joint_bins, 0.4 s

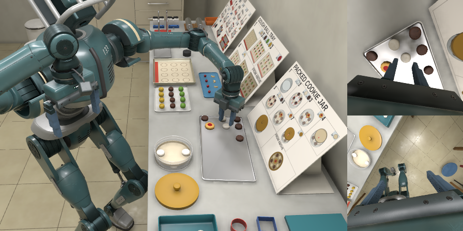R joints 128 56 -86 115 -54 111 -114, 324 -231 330, 0 0 -100, 0 -100 0, 110. L joints 74 62 -79 97 -97 89 -61, 465 342 45, 0 0 -100, 100 -9 0, 38. Torso joints 329. Base. Camera 888 -596 821, -47 65 -60, 80 60 1

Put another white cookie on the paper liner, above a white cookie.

128 128 128 128 128 128 128 255 120 126 124 125 121 118 128 88 128 128 128 128
